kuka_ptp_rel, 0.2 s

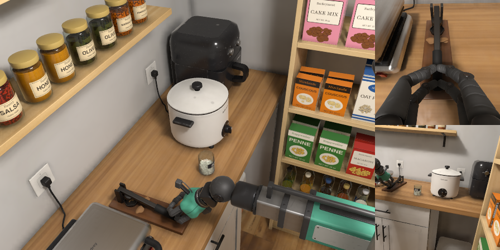R joints -92 39 45 0 -47 90, 23 731 57, -3 68 -74, 100 4 0, 0, tips 18 -8 146, 18 5 146, -18 6 146, -18 -7 146. Torso joints 822. Camera -574 309 1028, 66 38 -64, 45 -89 -7

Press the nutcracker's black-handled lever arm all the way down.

PTP_REL {A1 -0.06, A2 -0.5, A3 -0.5, A4 -0.07, A5 0.44, A6 0.06}
SET_torso({t1 21.7})
